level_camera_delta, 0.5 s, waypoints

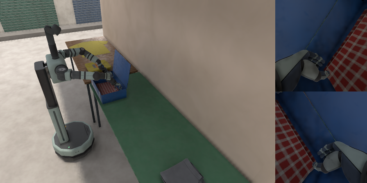R -215 1244 1721, -1 100 -2, 81 2 58, 25, tips 12 21 104, 18 58 105, 3 59 105, -11 58 102. L -338 1247 1962, -3 100 0, -95 -3 -31, 25, tips 12 -21 105, 18 -58 105, 3 -58 105, -11 -59 103. Base. Camera 1330, 1 59 80, 100 -2 0

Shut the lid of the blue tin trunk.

R498492499500500499501t500499500i500501500m500499500r500500500 L500492499500500500501t500500500i500500500m500500500r500500500 B500500500
